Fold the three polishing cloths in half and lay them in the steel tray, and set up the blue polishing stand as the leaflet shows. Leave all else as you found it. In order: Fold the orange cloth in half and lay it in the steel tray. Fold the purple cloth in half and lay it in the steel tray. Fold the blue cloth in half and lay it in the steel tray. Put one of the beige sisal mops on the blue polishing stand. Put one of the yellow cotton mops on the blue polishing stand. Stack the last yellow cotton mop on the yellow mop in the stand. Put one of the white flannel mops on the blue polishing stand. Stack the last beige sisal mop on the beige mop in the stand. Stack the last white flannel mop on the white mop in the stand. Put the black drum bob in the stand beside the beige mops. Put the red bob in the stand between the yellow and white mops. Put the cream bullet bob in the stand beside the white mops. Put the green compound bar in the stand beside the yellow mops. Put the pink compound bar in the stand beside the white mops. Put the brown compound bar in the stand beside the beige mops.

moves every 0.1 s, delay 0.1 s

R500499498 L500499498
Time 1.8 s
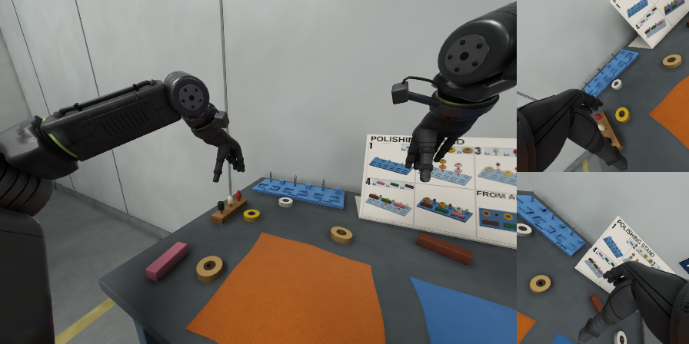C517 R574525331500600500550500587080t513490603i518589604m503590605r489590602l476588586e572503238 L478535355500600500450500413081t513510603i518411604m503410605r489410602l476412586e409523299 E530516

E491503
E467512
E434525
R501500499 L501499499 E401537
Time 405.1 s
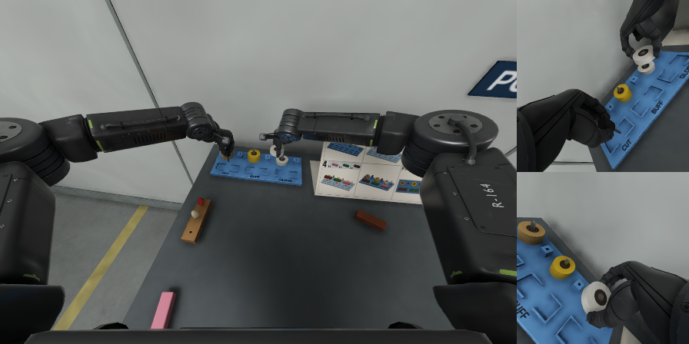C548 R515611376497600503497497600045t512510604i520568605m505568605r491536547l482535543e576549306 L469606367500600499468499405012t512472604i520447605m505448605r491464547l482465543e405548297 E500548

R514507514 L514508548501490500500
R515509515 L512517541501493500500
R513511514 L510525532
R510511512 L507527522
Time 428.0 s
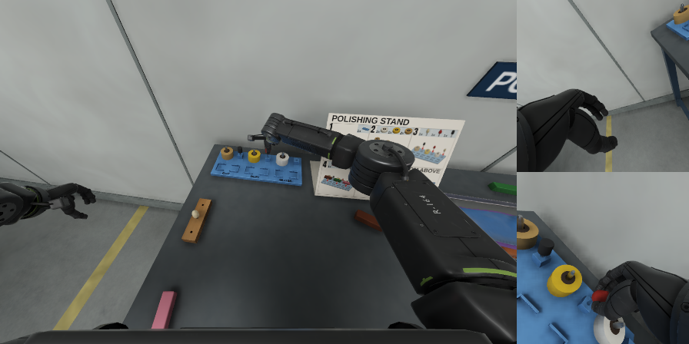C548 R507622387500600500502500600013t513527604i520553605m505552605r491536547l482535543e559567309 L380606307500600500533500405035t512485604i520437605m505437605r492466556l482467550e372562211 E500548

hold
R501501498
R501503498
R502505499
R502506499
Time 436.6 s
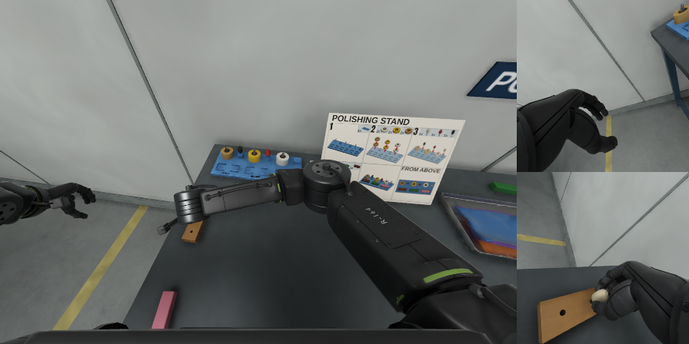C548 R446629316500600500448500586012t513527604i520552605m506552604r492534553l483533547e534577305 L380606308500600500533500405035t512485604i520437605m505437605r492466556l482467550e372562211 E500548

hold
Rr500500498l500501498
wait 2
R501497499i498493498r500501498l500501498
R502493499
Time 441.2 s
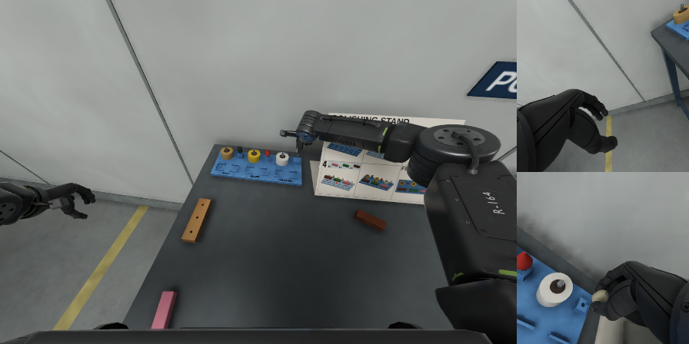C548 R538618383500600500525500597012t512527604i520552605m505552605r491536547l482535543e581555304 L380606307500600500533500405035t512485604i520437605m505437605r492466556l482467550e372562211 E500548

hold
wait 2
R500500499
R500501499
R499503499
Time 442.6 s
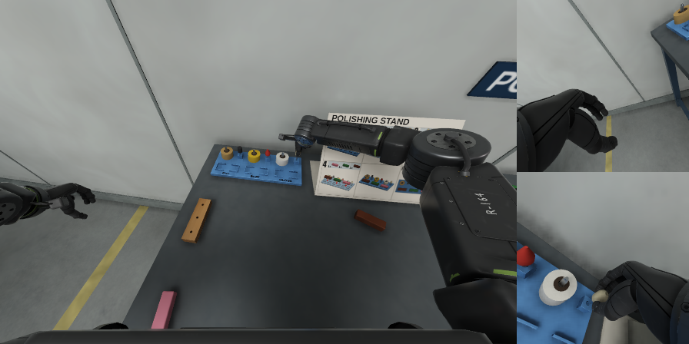C548 R538622383500600500526500597012t512527604i520552605m505552605r491536547l482535543e580557305 L380606307500600500533500405035t512485604i520437605m505437605r492466556l482467550e372562211 E500548

hold
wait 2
R501500499
R501502499
R501504499
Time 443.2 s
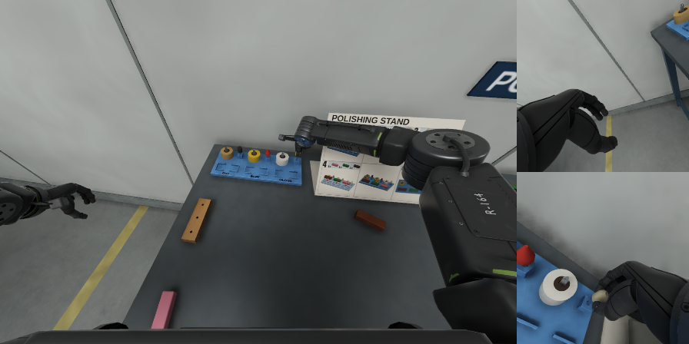C548 R538622383500600500526500597012t512527604i520552605m505552605r491536547l482535543e580557305 L380606307500600500533500405035t512485604i520437605m505437605r492466556l482467550e372562211 E500548

R501505499t500513496
R501506499
R501506499
R501505499
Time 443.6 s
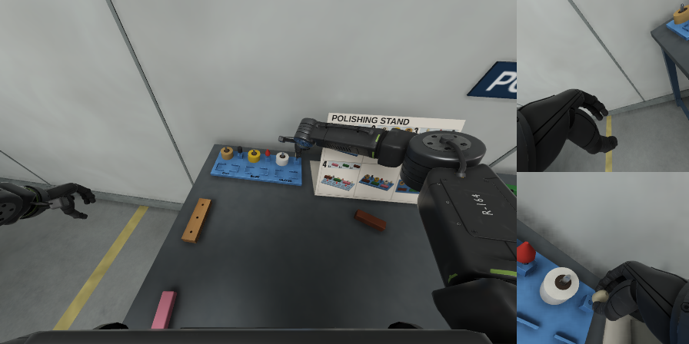C548 R538624383500600500526500597012t511527604i520552605m505552605r491536547l482535543e580558305 L380606307500600500533500405035t512485604i520437605m505437605r492466556l482467550e372562211 E500548

R502504499
hold
hold
hold
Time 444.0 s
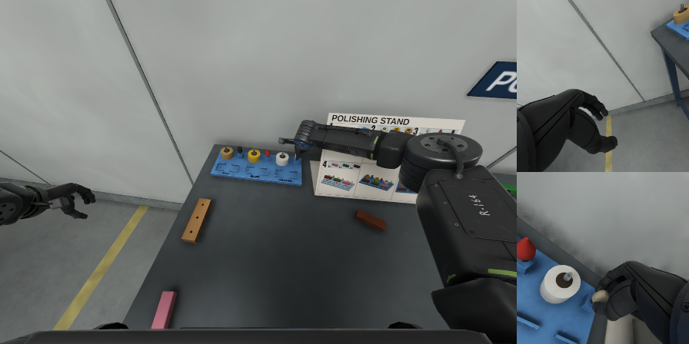C548 R538626383500600500526500597012t511527604i520552605m505552605r491536547l482535543e579559305 L380606307500600500533500405035t512485604i520437605m505437605r492466556l482467550e372562211 E500548

Rt501510497i500495498m500495498
Rt500503499i500498499m500498499
Rt500499500i500501500m500501500
Rt500499500i499502500m500501500
Rt500499500i499502500m500502500
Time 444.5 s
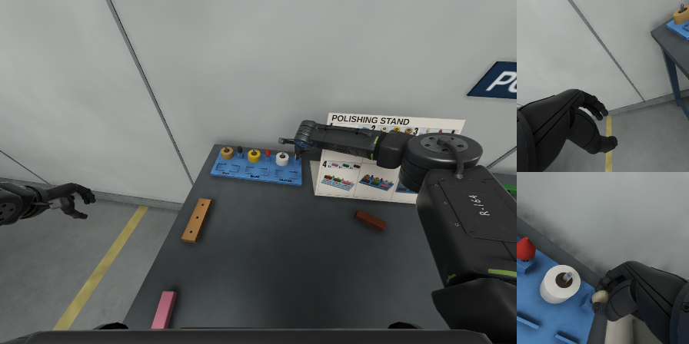C548 R538626383500600500526500597014t511525604i520552605m505553605r491536547l482535543e579559305 L380606307500600500533500405035t512485604i520437605m505437605r492466556l482467550e372562211 E500548

Rt500498500i500502500m500502500
Rt500494500i500505500m500506500r500499501l500500501
Rt501489500i500511500m500511500r500499504l501498502
Rt501487500i500513500m500513500r500499503l500498504
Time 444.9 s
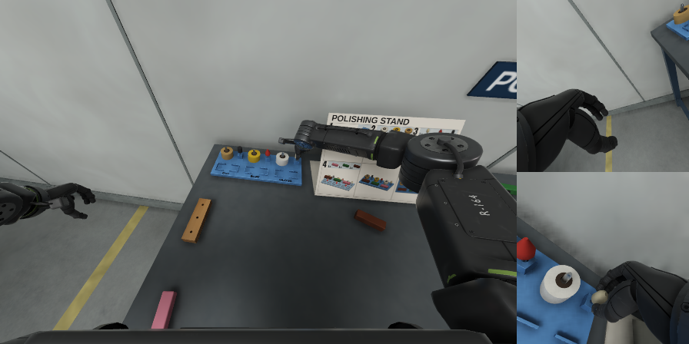C548 R538626383500600500526500597020t511523604i520556605m505556605r491536547l482535543e579559305 L380606307500600500533500405035t512485604i520437605m505437605r492466556l482467550e372562211 E500548

Rt501491500r500499506l500499503
Rt501495500r500499504l500500502
Rr500499504l501500501
Rr500500502l501500501
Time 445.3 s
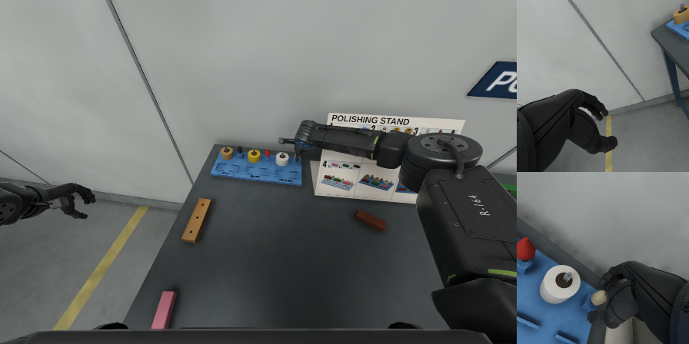C548 R538626383500600500526500597045t512511604i520568605m505568605r491534553l482533547e579559305 L380606307500600500533500405035t512485604i520437605m505437605r492466556l482467550e372562211 E500548

Rl500500501
Rl500500501
Rl500500501
Rl501500501
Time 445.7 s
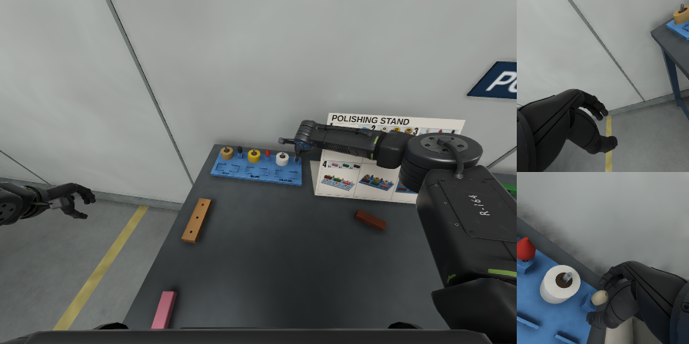C548 R538626383500600500526500597046t512510604i520568605m505569605r491534555l482533548e579559305 L380606307500600500533500405035t512485604i520437605m505437605r492466556l482467550e372562211 E500548

Rl500500501
Rl500500502
hold
R500498499
R500488499
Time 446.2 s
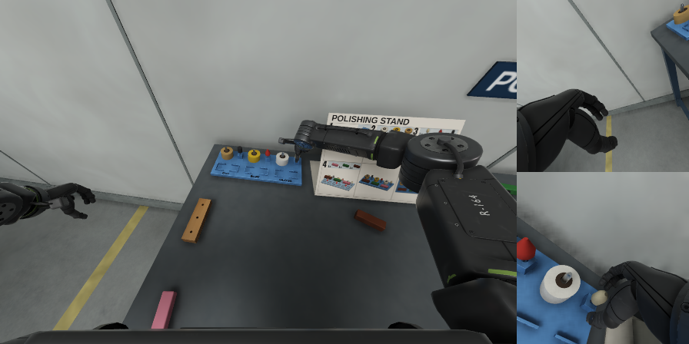C548 R538626383500600500526500597046t512510604i520568605m505569605r491534555l482533550e579559305 L380606307500600500533500405035t512485604i520437605m505437605r492466556l482467550e372562211 E500548

R500476498
R498463491e508479497 Le500501501
R495457481500499500500e512475495
R489463466500498500500e517476492 Le499497502
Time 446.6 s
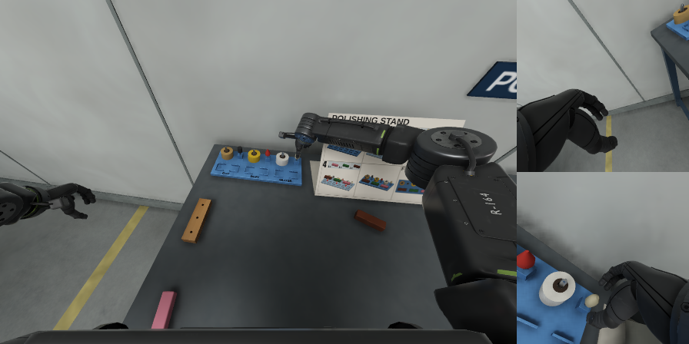C548 R537618382500600501526500597046t512510604i520568605m505569605r491534555l482533550e581556304 L380606307500600500533500405035t512485604i520437605m505437605r492466556l482467550e372563211 E500548

R484475454499496500500e518482490
R481486445499496500500
R480491442499496500500e513484491
R486493441499496500500e512476490
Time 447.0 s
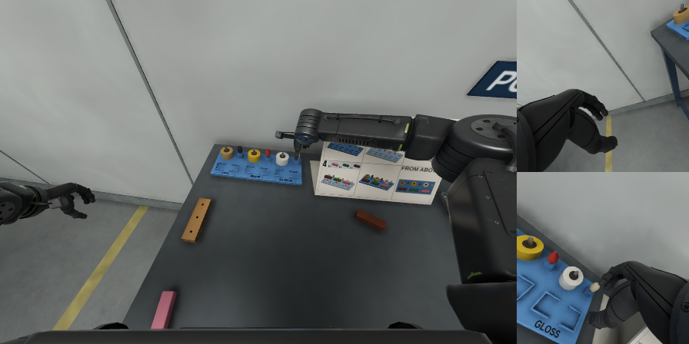C548 R532608367500600501522499597046t512510604i520568605m505569605r491534555l482533550e587548301 L380606307500600500533500405035t512485604i520437605m505437605r492466556l482467550e372562211 E500548

R494495440499496500500e514472487
R508497440499496500500e523479481
R520499441499496500500e531490475
R528500442498496500500e538498469
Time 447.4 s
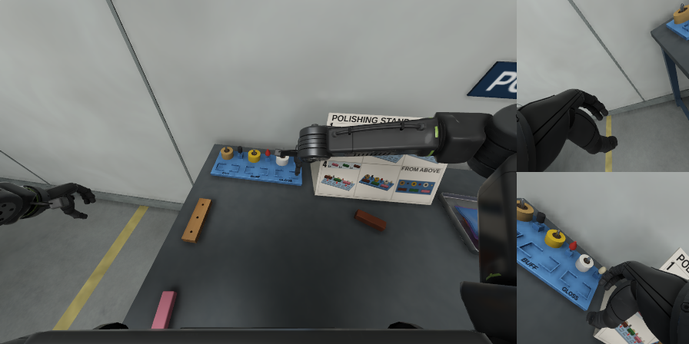C548 R531607347500600502518498598046t512510604i520568605m505569605r491534555l482533550e593541297 L380606307500600500533500405035t512485604i520437605m505437605r492466556l482467550e372562211 E500548

R530501444498496500500e539502466
R528501449498496500500e537504465
R525500455499496500500e531505466
R520500463
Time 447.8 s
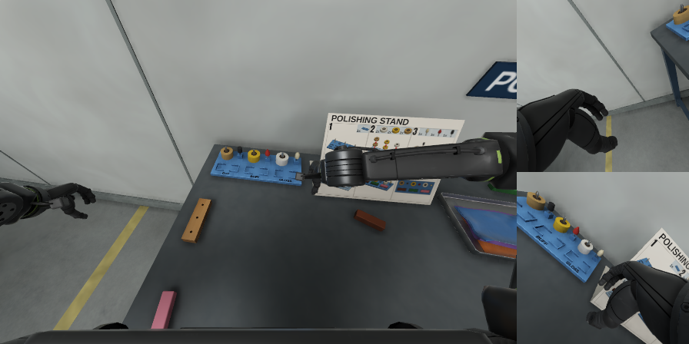C548 R540607329500600501513499599046t512510604i520568605m505569605r491534555l482533550e606541286 L380606308500600500533500405035t512485604i520437605m505437605r492466556l482467550e372562211 E500548

R516500471499498500500
R510501482
hold
hold
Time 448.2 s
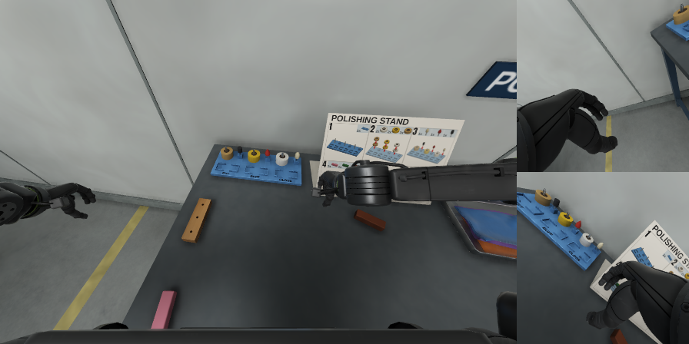C548 R545607320500600501510499599046t512510604i520568605m505569605r491534555l482533550e613543277 L380606308500600500533500405035t512485604i520437605m505437605r492466556l482467550e372562211 E500548

hold
hold
hold
B499496500
B498489499
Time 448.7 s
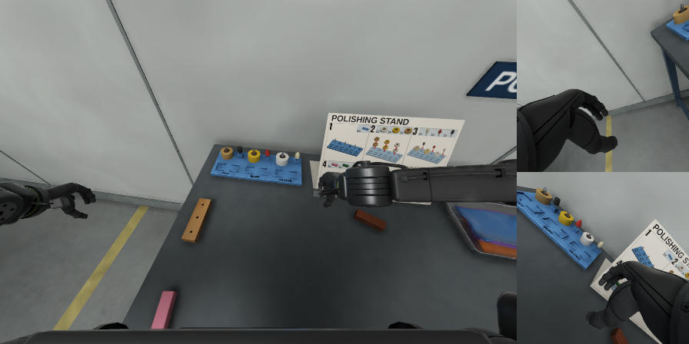C548 R545607320500600500510500599046t512510604i520568605m505569605r491534555l482533550e614543276 L380606308500600500533500405035t512485604i520437605m505437605r492466556l482467550e372562211 E500548

B497482499
B496474499
B494467498
B493460498
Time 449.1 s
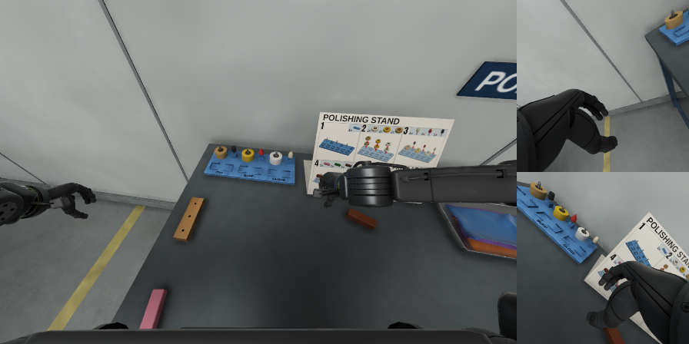C548 R546607320500600500510500599046t512510604i520568605m505569605r491534555l482533550e613543276 L380606308500600500533500405035t512485604i520437605m505437605r492466556l482467550e371562211 E500548

B492454497
B491448497
B490443497
B489438497
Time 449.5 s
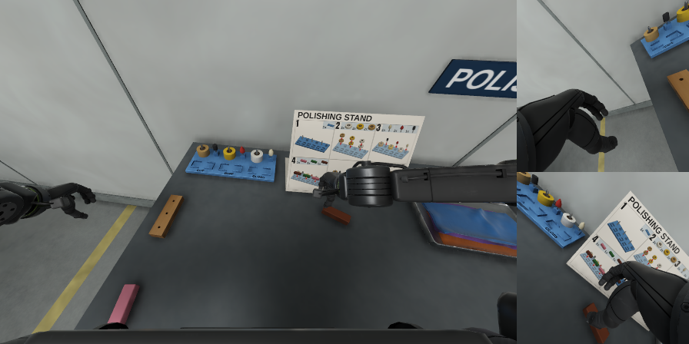C548 R546607320500600500510500599046t512510604i520568605m505569605r491534555l482533550e612543277 L380606308500600500533500405035t512485604i520437605m505437605r492466556l482467550e369562211 E500548

B489435496
B488432496
B487430496
B487428496
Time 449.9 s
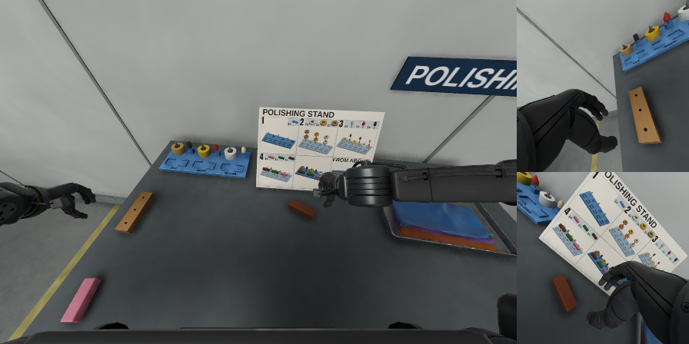C548 R545607320500600500510500599046t512510604i520568605m505569605r491534555l482533550e610543277 L380606308500600500533500405035t512485604i520437605m505437605r492466556l482467550e368562212 E500548

B488428496
B488428496
B487429496
B488432496
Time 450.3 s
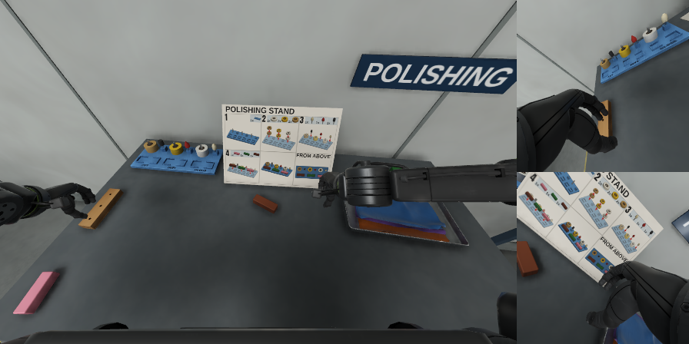C548 R545607320500600500510500599046t512510604i520568605m505569605r491534555l482533550e610543277 L380606308500600500533500405035t512485604i520437605m505437605r492466556l482467550e368562212 E500548

B489435496
B489438496
B490442496
B491448497
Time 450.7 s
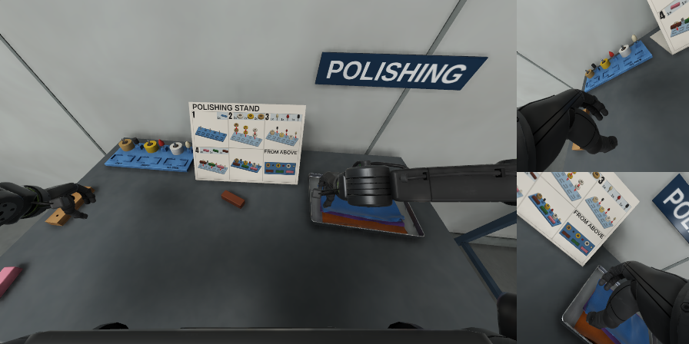C548 R545607320500600500510500599046t512510604i520568605m505569605r491534555l482533550e610543277 L380606308500600500533500405035t512485604i520437605m505437605r492466556l482467550e368562212 E500548

B492454498
B493460498
B494466498
B495474498
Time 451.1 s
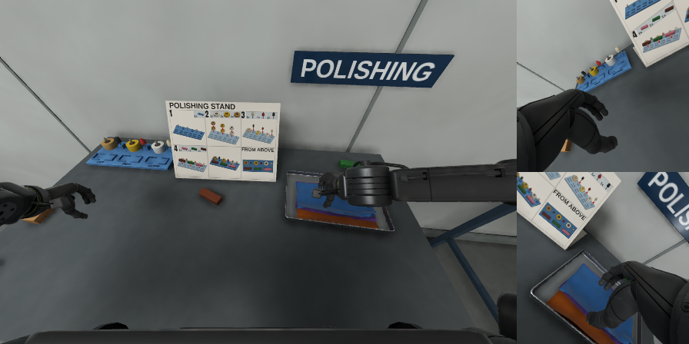C548 R545607320500600500510500599046t512510604i520568605m505569605r491534555l482533550e611543277 L379606308500600500533500405035t512485604i520437605m505437605r492466556l482467550e369562212 E500548

B496481499
B498489499
hold
hold
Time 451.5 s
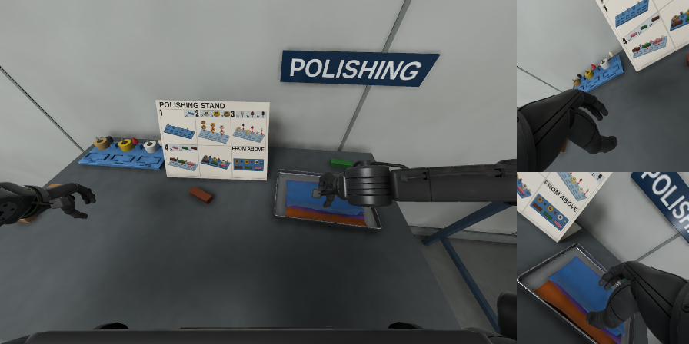C548 R545607320499600500510500599046t512510604i520568605m505569605r491534555l482533550e613543277 L379606308500600500533500405035t512485604i520437605m505437605r492466556l482467550e371562212 E500548

hold
hold
hold
hold
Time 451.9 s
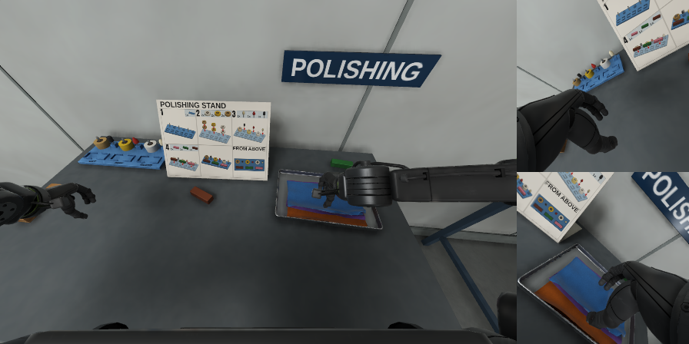C548 R545607320500600500510500599046t512510604i520568605m505569605r491534555l482533550e614543276 L380606308500600500533500405035t512485604i520437605m505437605r492466556l482467550e372562211 E500548

hold
hold
R504500504t500499500i500501500m500501500 L491500496500496500500t501502500i500498500m500498500
R509501510500501500500 L482501492500492500500t501506500i500493500m500494500
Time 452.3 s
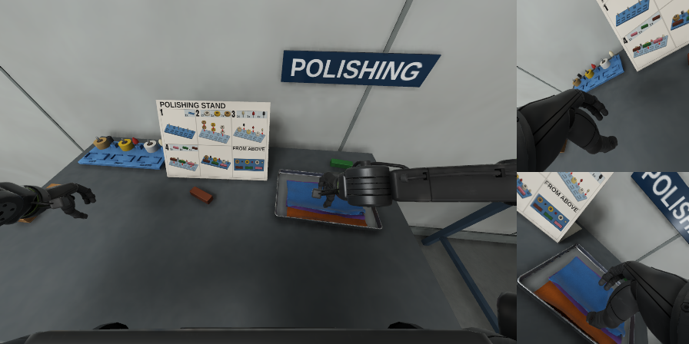C548 R545607320500600500510500599046t512510604i520568605m505569605r491534555l482533550e614543276 L380606308500600500533500405035t512485604i520437605m505437605r492466556l482467550e372562211 E500548

R515502517 L469501488500486500500
R519502523500502500500 L461502485500482500500
R522502526 L455502484500479500500e504504489
R523502527501502500500 L454503483500479501500e504506490
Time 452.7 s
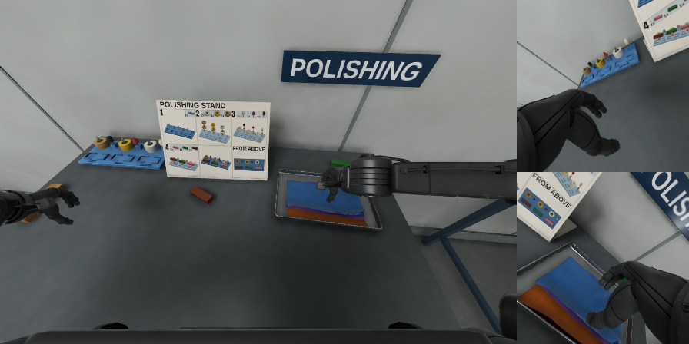C548 R550608327500600499512501599047t512509604i520569605m505570605r491534555l482533550e615544275 L369607304501600500548500412047t513490604i520430605m505431605r492466556l482467550e373562208 E500548

R523502527501502500500 L453503483500478501500
R522502527501502500500 L453503483500478501500
R522502527500502500500 L453502483500478501500
R522502527500502500500 L453502483500479500500
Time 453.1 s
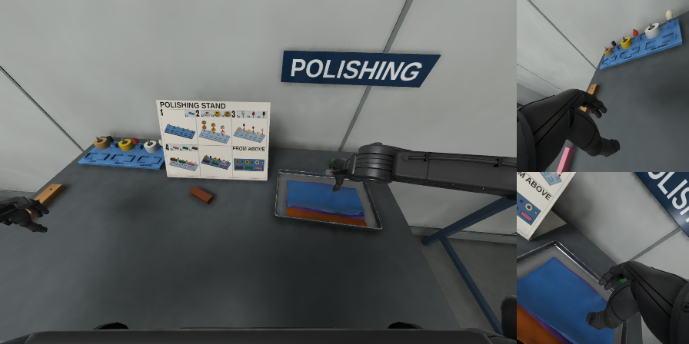C548 R557609336500600500514500599047t512509604i520569605m505570605r491534555l482533550e616545273 L352608298500600500569500428047t513490604i520430605m505431605r492466556l482467550e374563205 E500548

R522502527501502500500 L454502483500479500500
R522502527501502500500e497498504 L455502483500478501500e499503504
R523503527501502500500 L458503483500478501500
R524503528501502499500 L460503483500478501500
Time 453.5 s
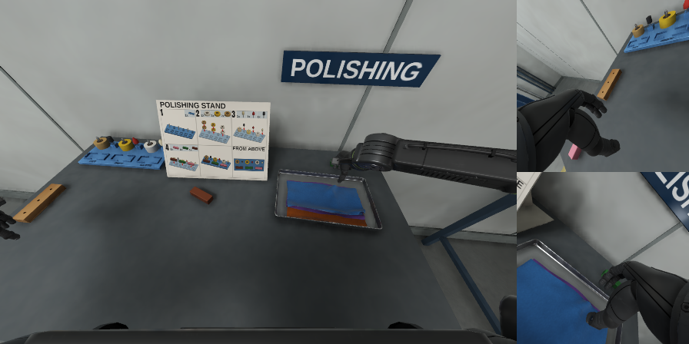C548 R565610346499600499516501599047t512509604i520569605m505570605r491534555l482533550e616545274 L336609292501600500585500448047t513490604i520430605m505431605r492466556l482467550e374563206 E500548

R527503532501503499500 L458505480500480501500
R529503536 L454507476499481501500
R528504535500503500500 L452509472499481501500
R525504532501503500500 L451511470500480501500
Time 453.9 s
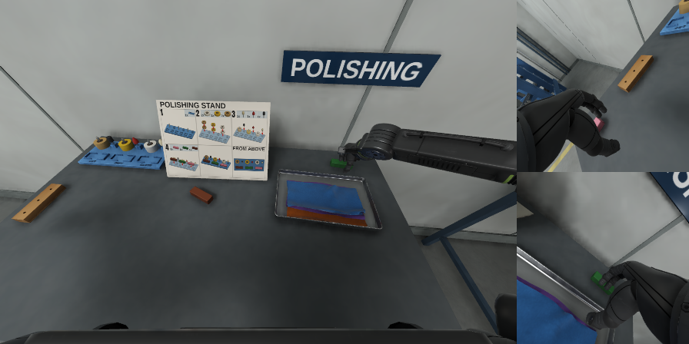C548 R574611358500600499519501598047t512509604i520569605m505570605r491534555l482533550e614545276 L321611285501600500595499470047t513490604i520430605m505431605r492466556l482467550e373563207 E500548

R521506528 L454511470500479501500e497500510
R519509527e488502516 L456511472500479501500e496502515
R518513528 L462511475500481501500
R518517531 L467513478500484501500
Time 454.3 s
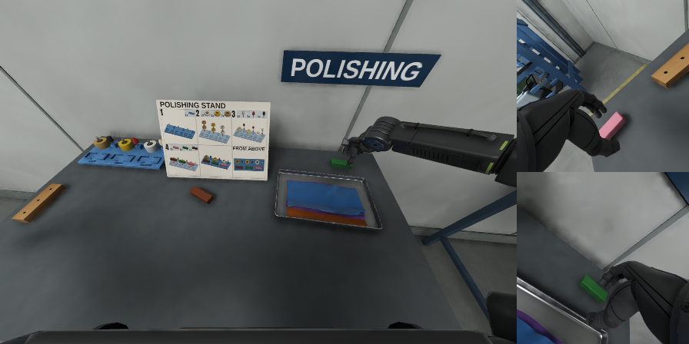C548 R581614368500600500521500598047t512509604i520569605m505570605r491534555l482533550e611546281 L305616275501600500600499494047t513490604i520430605m505431605r492466556l482467550e372563211 E500548

R516521532 L474516483500490501500
R515523532 L481519488
R513521527 L488518493
R510517521 L494515496
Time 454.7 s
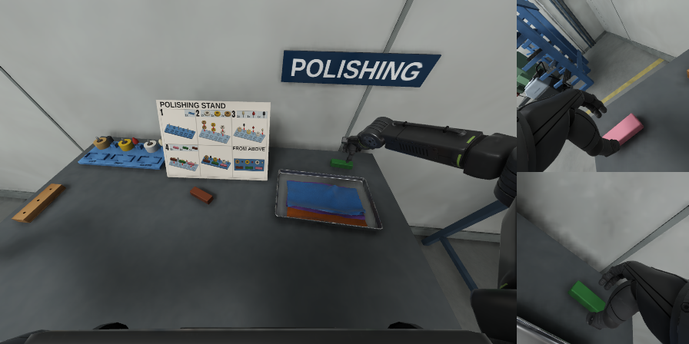C548 R586621380500600500521501598048t512509604i520569605m505570605r491534555l482533550e605550288 L296622270501600500600499505047t513490604i520430605m505431605r492466556l482467550e371563215 E500548

R506512512 L498510497
R503508505 L500506498
R502506501 L501504498
R501506499 L501504499
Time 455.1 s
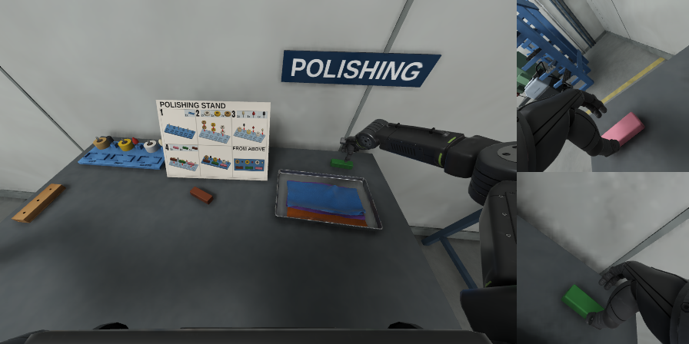C548 R588625384500600500521500598047t512509604i520569605m505570605r491534555l482533550e600554292 L295626269500600500600500505047t513490604i520430605m505431605r492466556l482467550e371562217 E500548

R501505499 L501504499
R501504499 L501503500
hold
L501500499
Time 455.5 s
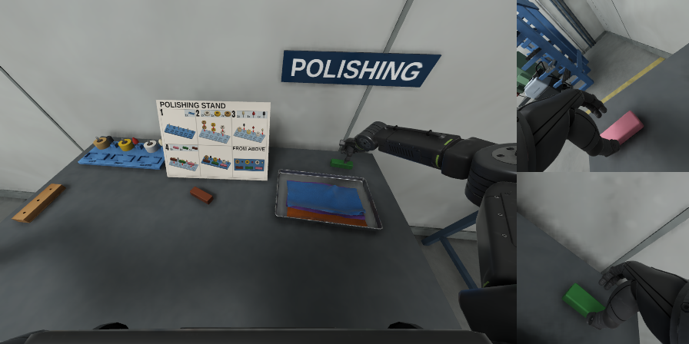C548 R589627384500600500521500598047t512509604i520569605m505570605r491534555l482533550e600555293 L295627269500600500600500505047t513490604i520430605m505431605r492466556l482467550e370562218 E500548

hold
hold
R500503499 L501502499
R500506499 L501506499
R501511498 L501510499
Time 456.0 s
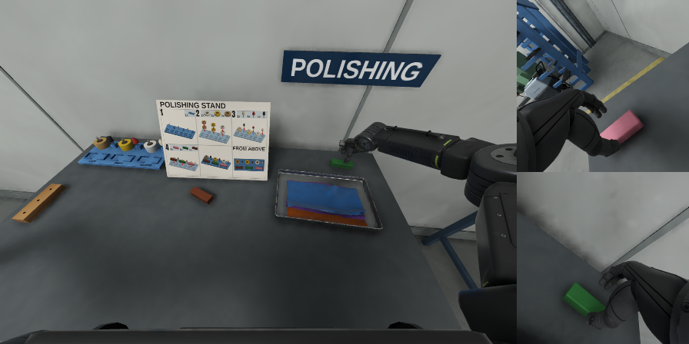C548 R588628384500600500521500598047t512509604i520569605m505570605r491534555l482533550e600555293 L295628269500600500600500505047t513490604i520430605m505431605r492466556l482467550e370562218 E500548

R501514498 L501513499
R501517498 L501515499
R501516498e494507506 L501515499
R501514498 L501512499
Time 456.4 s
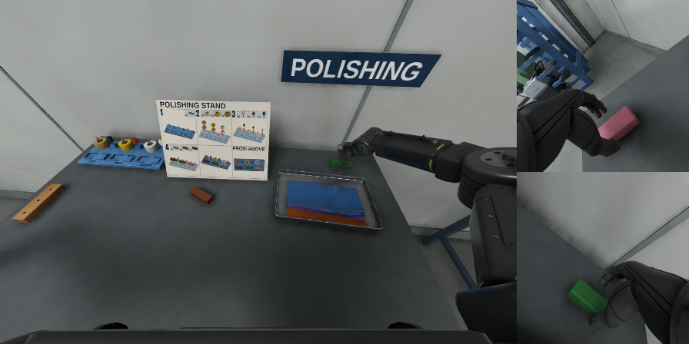C548 R588633384500600500521500598047t512509604i520569605m505570605r491534555l482533550e599558294 L295633269500600500600500505047t513490604i520430605m505431605r492466556l482467550e370562220 E500548

R501509499 L501509499
R501505499 Le499495506
hold
hold
